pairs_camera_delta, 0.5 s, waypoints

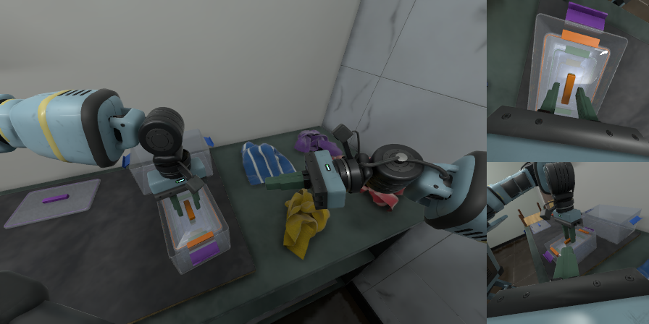R 58 44 365, -96 14 24, 10 -64 76, 0. L -137 112 445, 3 81 59, -88 31 -37, 32. Base. Camera 485, 0 -76 -65

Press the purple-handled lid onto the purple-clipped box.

R: position x=+0 y=+0 z=+0 | L: position x=-13 y=-21 z=-14 rotation rx=+0.0 ry=-1.7 rz=-1.5 | base forward=+0 left=+0 turn_left=+0.0
